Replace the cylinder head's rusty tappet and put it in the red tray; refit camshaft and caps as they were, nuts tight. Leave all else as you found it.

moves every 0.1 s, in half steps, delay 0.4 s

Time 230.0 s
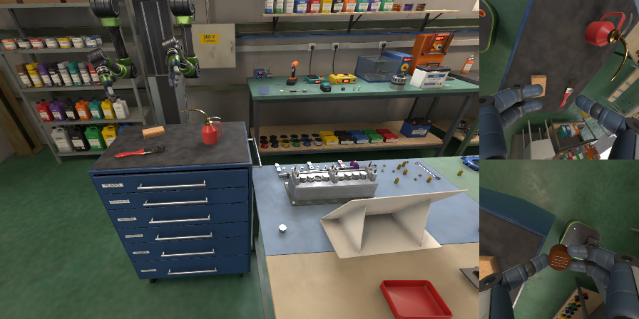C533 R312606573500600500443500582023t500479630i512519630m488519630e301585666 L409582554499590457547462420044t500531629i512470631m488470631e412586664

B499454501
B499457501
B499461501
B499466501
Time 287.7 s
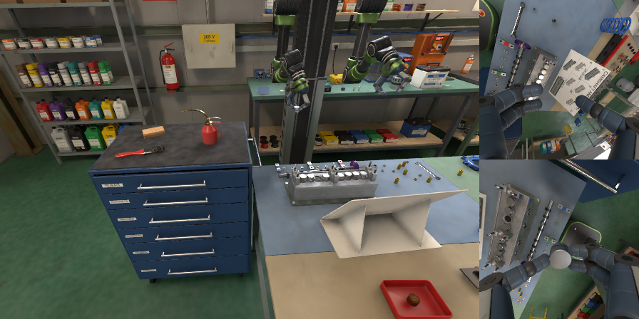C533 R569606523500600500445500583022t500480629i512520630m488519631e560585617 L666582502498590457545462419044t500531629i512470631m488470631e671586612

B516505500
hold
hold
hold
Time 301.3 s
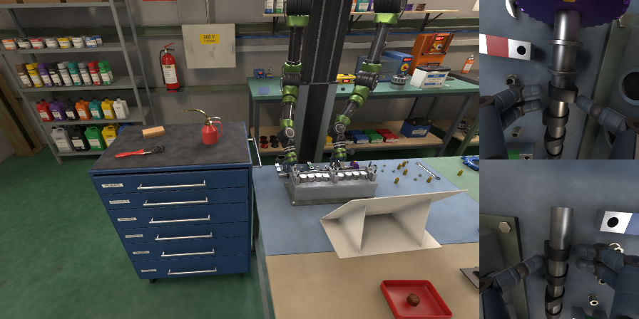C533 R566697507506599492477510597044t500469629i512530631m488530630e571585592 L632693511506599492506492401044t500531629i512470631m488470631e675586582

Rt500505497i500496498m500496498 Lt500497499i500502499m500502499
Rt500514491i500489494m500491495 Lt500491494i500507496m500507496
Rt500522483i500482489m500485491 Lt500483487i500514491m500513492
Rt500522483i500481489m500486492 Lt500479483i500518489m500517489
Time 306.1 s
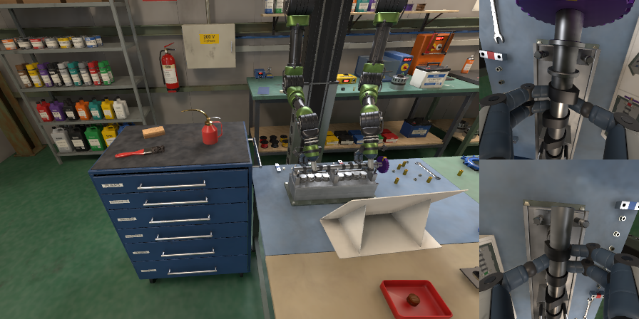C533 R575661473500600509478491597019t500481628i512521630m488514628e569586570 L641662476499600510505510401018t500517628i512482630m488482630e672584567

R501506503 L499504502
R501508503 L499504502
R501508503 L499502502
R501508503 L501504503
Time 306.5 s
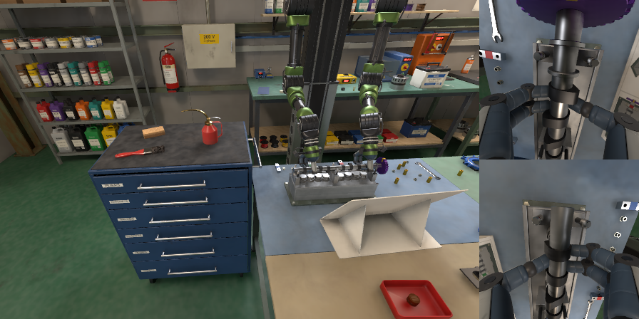C533 R575663473499600509478491597019t500481628i512521630m488514628e569586569 L642664476499600509506510401018t500517628i512482630m488482630e672584567

R501506503 L501504503
R503506504 L501504503
R503508504 L501504503
R503508504 L501504503
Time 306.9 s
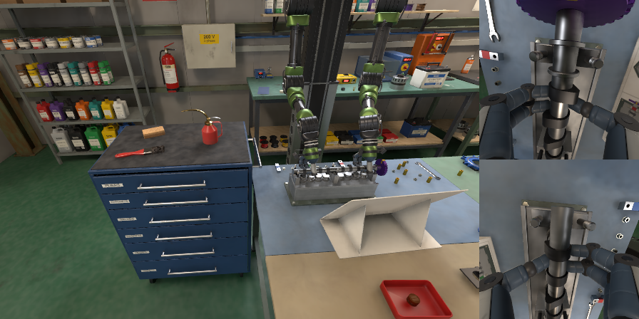C533 R575665473499600509478491597019t500481628i512521630m488514628e569586569 L641666476499600509506510401018t500517628i512482630m488482630e672584566

R501508503 L501504503
R501504503 L499500502
hold
R501494503 L501488503
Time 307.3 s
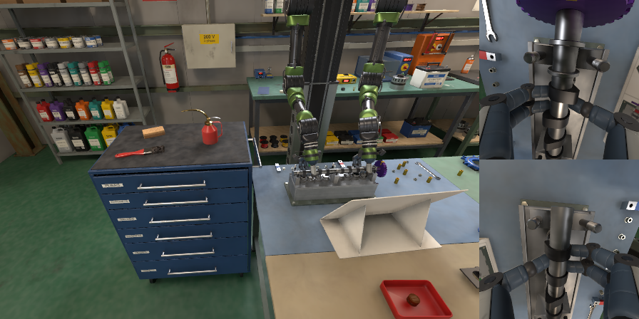C533 R575667473499600509478491597019t500481628i512521630m488514628e569586568 L642668476499600509506510401018t500517628i512482630m488482630e671584566

hold
L501490503
hold
hold
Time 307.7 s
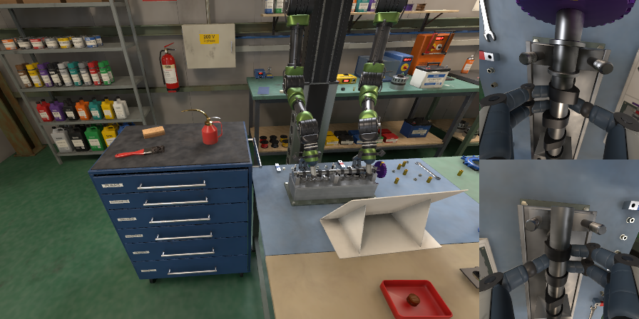C533 R575668473499600509478491597019t500481628i512521630m488514628e569585568 L642669476498600509506509401018t500517628i512483630m488482630e671584565

hold
R500498504t500511495i500488495m500494497 L501498503t500490495i500510495m500509496
Rt500501500i500498500m500499500 Lt500499500i500501500m500501500
Rt500499500i500501500m500501500 Lt500501500i500499500m500499500
Rt500498499i500502500m500502500 Lt500502500i500498500m500498500
R501500503t500497499i500504499m500504500 L501500503t500503499i500497499m500497499
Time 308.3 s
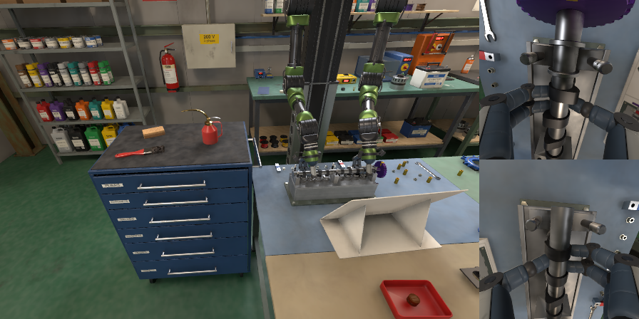C533 R575668473499600509478491597019t500481628i512521630m488514628e569586568 L642669476499600509506510401018t500517628i512482630m488482630e671584565

Rt500494499i500507499m500510500 Lt500507499i500493499m500493499
Rt500490500i500508500m500512501 Lt500512500i500489500m500489500
Rt500492500i500505500m500511501 Lt500509500i500491500m500492500
Rt500496501m500507502 Lt500505501
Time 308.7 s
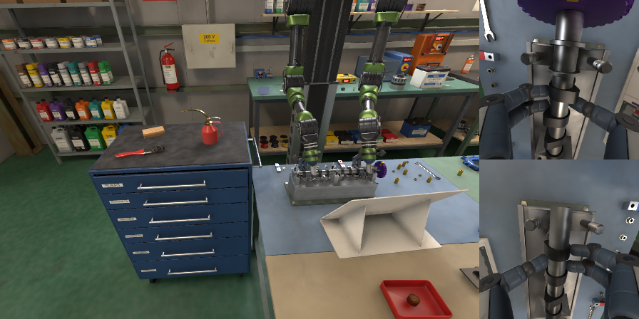C533 R575668473498600509477491597024t500478629i512522631m488516628e569585568 L642669476498600509506509401023t500520629i512480631m488480631e671584565

Ri500501500 Li500499500m500499500
R502486501 L501488503
R502462501 L501462503
R501436503 L499436502
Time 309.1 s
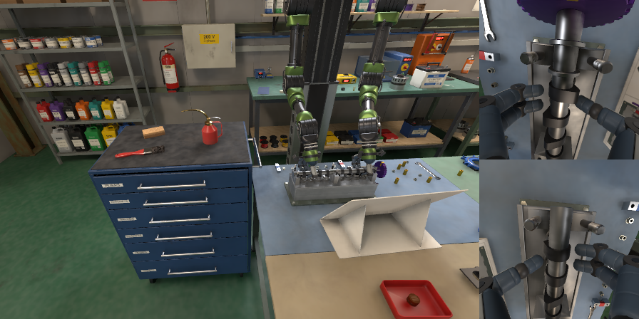C533 R575668473498600509477491597042t500469629i512529630m488527629e569585568 L641669476499600509506509401043t500530629i512471630m488471630e671584565

R501422503 L501422503
R501424503 L501426503
R501440503500502500500 L501438503
R493458517498504499500t500493507i500508507m500508507 L502454517498500499500t500508508i500492508m500492508
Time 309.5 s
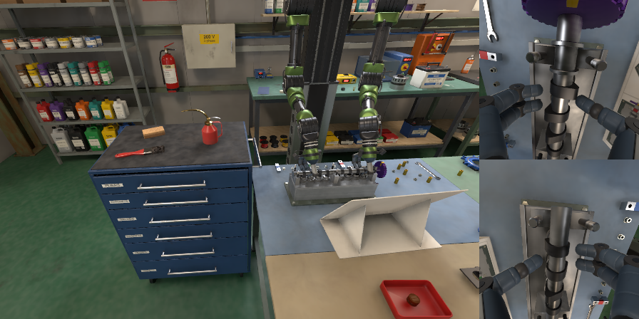C533 R575665473498600509477491597044t500469630i512530630m488530631e569586568 L642666476499600509506509401044t500531629i512470630m488470630e671584566

R477472542497508501500t500487515i500515516m500516516 L503466549496500500500t500514516i500484516m500485516
R461484572496510500500t500481515i500515514m500515514 L506478585494502499500t500520515i500484514m500485514
R452492594496510500500t500486509i500509508 L509490614494502499500
R449500604494510499500t500491503i500507503m500507503 L510502626494502499500i500493503m500492503
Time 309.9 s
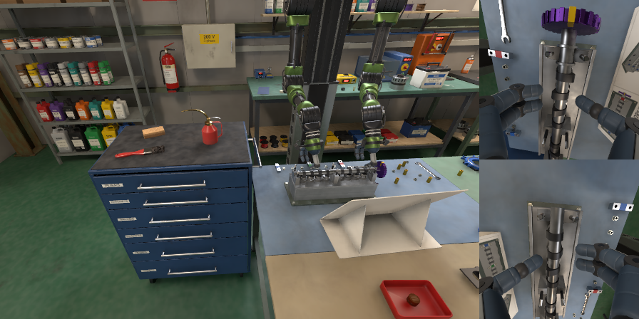C533 R575654473499600509477491597044t500469630i512530630m488530631e569586571 L642655476499600509506509401044t500531629i512470630m488470630e672584569

R447506603493510501500m500505501 L509518627494500499500
R449518600495510502500i500504501 L509538618496500500500m500496501
R452532594497508501500 L508560604496500500500i500499500
R458550586497506501500 L505580591
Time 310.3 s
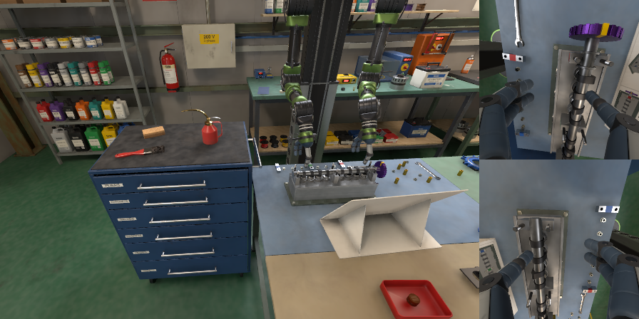C533 R569650485499600506483494598079t500450645i512546646m488546646e569586583 L643650490499600505505505400081t500551646i512453646m488454645e677586581

R462566579497506501500 L503592583497500501500
R467580573497506501500 L503600579
R472586569 L505602575497500501500
R473590567497504501500 L504594568
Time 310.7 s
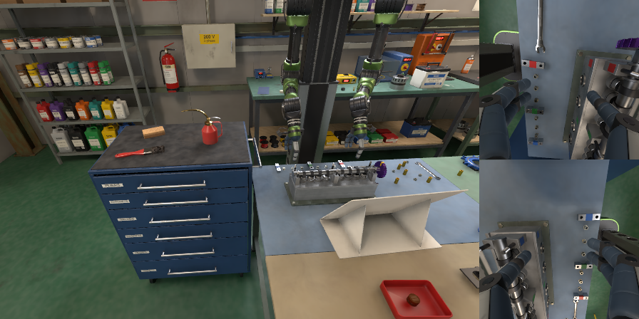C533 R560654502500600503488497599086t500448645i512551647m488550647e572584600 L644657510500600502505502400086t500552646i512449647m488449647e686585598

R474590565497504501500 L502576556
R477584560497504501500 L502550538
R481566549497504501500 L500526521500500500500
R486546534 L501510507
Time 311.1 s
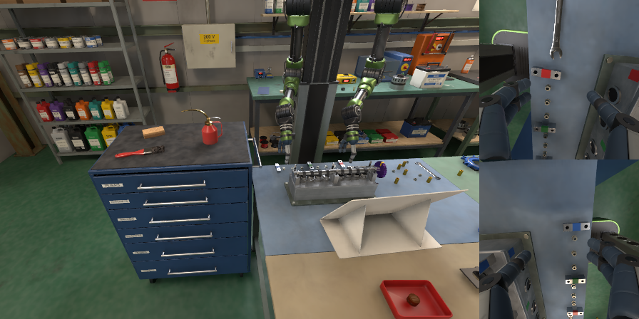C533 R554667514500600501491499600086t500448645i512551647m488551646e577582608 L645675524500600500505500400086t500552646i512449647m488449647e692584603

hold
hold
R499500502
hold
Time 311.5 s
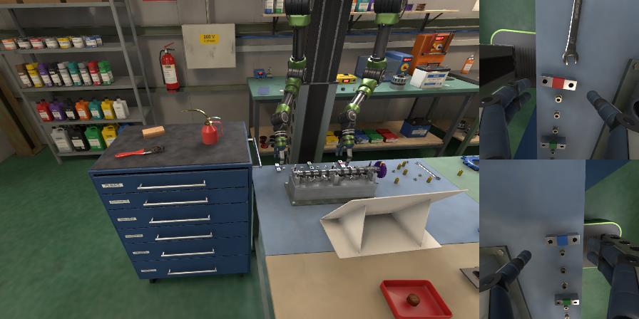C533 R551680523500600500493500600086t500448645i512551647m488551646e583581608 L645683530500600500505500400086t500552646i512449647m488449647e694584602

hold
R499518502t500501500m500499500 L503516504498508499500t500498500i500501500m500502500
R501534503t500505500i500497500m500497500 L504532505498512499500i500502500
R499542502t500501500i500500499m500499500 L504542505500512500500i500501500
R500538500t500501500i500499500 L501538503t500498500i500503500m500502500
R500532500t500499500 L499532502t500500499i500501500m500501500
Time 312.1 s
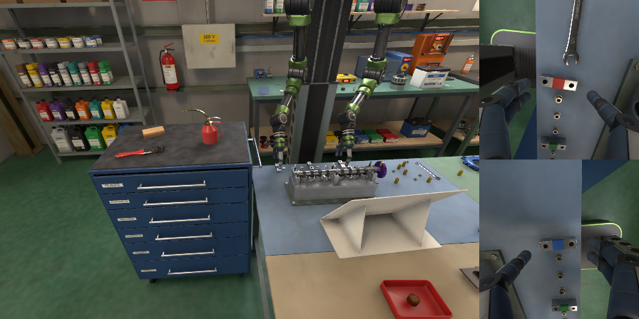C533 R550683525500600500494500600086t500448645i512551647m488551646e584581607 L645683530500600500505500400086t500552646i512449647m488449647e694584602

R500528500 L499528502m500499500
R499518502 L501520503t500501500i500499500m500499500
R501510503
L500502500
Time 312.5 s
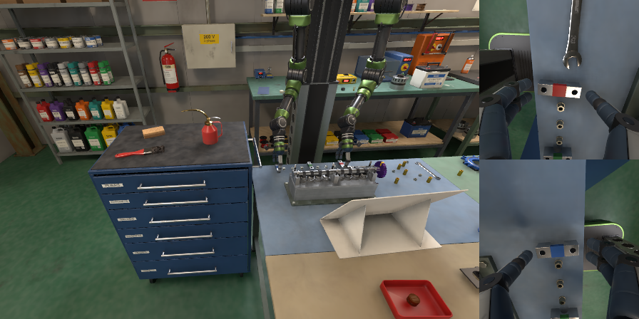C533 R550690525500600500494500600082t500450645i512550646m488549646e582582604 L645690530500600500499500400082t500550646i512451647m488451647e693584601

Rt500505500i500496500m500496500 Lt500495500i500504500m500504500
Ri500495500m500495500 Li500505500m500505500
Rt500505499m500495500 Li500505500
Rt500505496i500495498m500495497 Lt500495497i500505497m500505498
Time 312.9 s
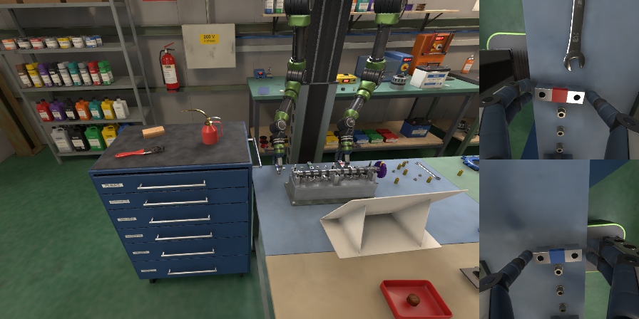C533 R550693525500600500494500600083t500450645i512550647m488549647e581583602 L645693530500600500499500400084t500551645i512451647m488450647e691585599

Rt500506493i500495496m500495495 Lt500495495i500505495m500505495
Rt500505493i500494493m500495493 Lt500494493i500505493m500506493
Rt500501500i500495493m500500501 Lt500497496i500502497m500505493
Rt500503501i500499501m500498501 Lt500498501i500501501m500501501
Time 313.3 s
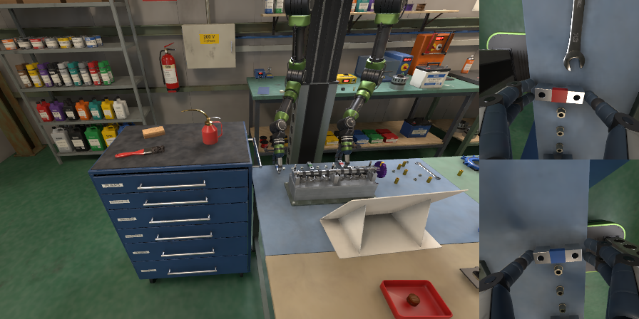C533 R550693525500600500494500600073t500455645i512546647m488545646e581583602 L645693530500600500499500400075t500546645i512455647m488455647e691585599

Rt500506501i500499503m500496501 Lt500494502i500504502m500502503
Rt500509499i500497504m500493499 Lt500491501i500506501m500504503
Rm500493499 Lt500492500m500506501
Ri500496500m500492499 Lt500493499i500507499m500507499
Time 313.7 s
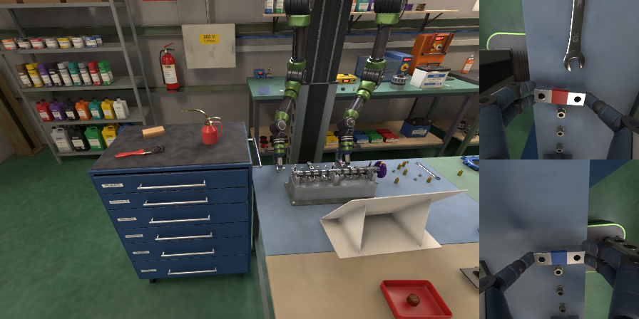C533 R550693525500600500494500600066t500457640i512539640m488542643e581583602 L645693530500600500499500400067t500543639i512459641m488460640e691585599

Rt500505499m500491499
hold
hold
R500490500 L499490502
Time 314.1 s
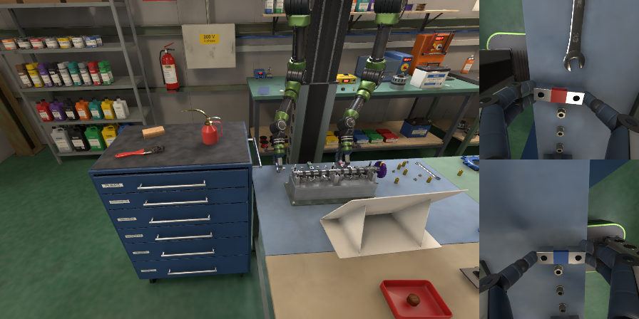C533 R550693525500600500494500600062t500461640i512537644m488543643e581583602 L645693530500600500499500400066t500541642i512458643m488459643e691585599

R500478500 L500478500
R501460498 L501458498
R502442492 L503440490
R506420476 L505420478
